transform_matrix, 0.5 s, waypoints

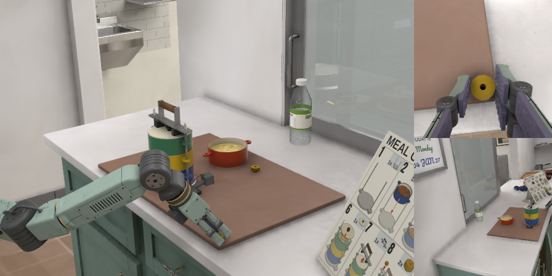R 889 -310 1073, 55 25 -80, 41 -91 0, 27. Base. Camera 782 -1631 1819, 6 93 -36, 100 -8 -3
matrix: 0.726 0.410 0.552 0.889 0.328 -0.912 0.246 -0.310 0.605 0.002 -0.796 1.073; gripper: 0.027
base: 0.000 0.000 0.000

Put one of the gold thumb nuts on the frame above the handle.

matrix: 0.726 0.411 0.551 0.889 0.328 -0.912 0.247 -0.310 0.604 0.002 -0.797 1.107; gripper: 0.000
